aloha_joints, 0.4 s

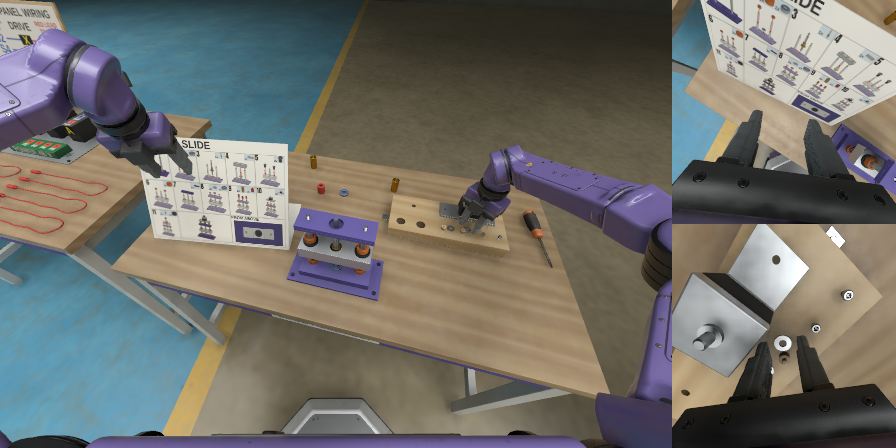R joints 105 45 52 66 88 83 44, 604 -390 66, 0 0 -100, -82 -58 0, 31. L joints 148 57 46 101 77 94 16, 546 331 314, 34 6 -94, 18 -98 0, 51. Torso joints 684. Base. Head 0 50. Camera 127 0 636, 64 0 -77, 0 -100 0
[2.579, 0.992, 0.806, 1.756, 1.338, 1.640, 0.276, 0.54, 1.830, 0.792, 0.905, 1.151, 1.533, 1.448, 0.769, 0.34, 0.684, 0.000, 0.000, 0.000, -0.001, 0.872]

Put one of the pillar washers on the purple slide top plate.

[2.579, 0.992, 0.806, 1.756, 1.339, 1.640, 0.276, 0.54, 1.791, 0.781, 0.912, 1.126, 1.542, 1.417, 0.773, 0.34, 0.684, 0.000, 0.000, 0.001, -0.001, 0.872]
